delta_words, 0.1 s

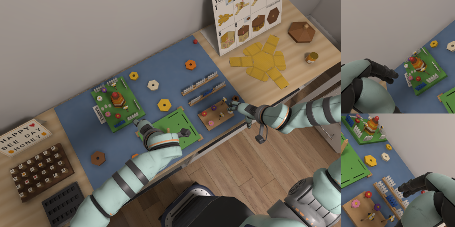R 257 842 273, 0 100 0, -68 0 73, 81, tips 13 -10 103, 18 89 104, 3 90 105. L -71 753 187, 0 100 0, 68 0 -73, 81, tips 13 10 103, 18 -89 104, 3 -89 105. Base. Camera 1098, 0 95 32, 100 0 0

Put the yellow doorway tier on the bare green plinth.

R left 2 down 1 away 2 L left 1 down 1 away 2 tipaway 0 B542536464
